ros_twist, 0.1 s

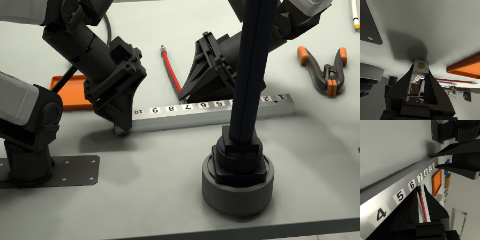R 213 59 22, -11 86 -50, -9 50 86, 18. L 165 166 17, 8 -62 -78, 99 13 0, 30. Camera -638 103 578, 82 -3 -58, -4 -100 -1

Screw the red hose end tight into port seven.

right_twist: {linear: {x: 0.000, y: 0.004, z: 0.007}, angular: {x: -0.69, y: -0.07, z: 0.01}}
right_gripper: {position: 0.000}
left_twist: {linear: {x: 0.000, y: 0.000, z: 0.000}, angular: {x: 0.00, y: 0.00, z: 0.00}}
left_gripper: {position: 0.020}
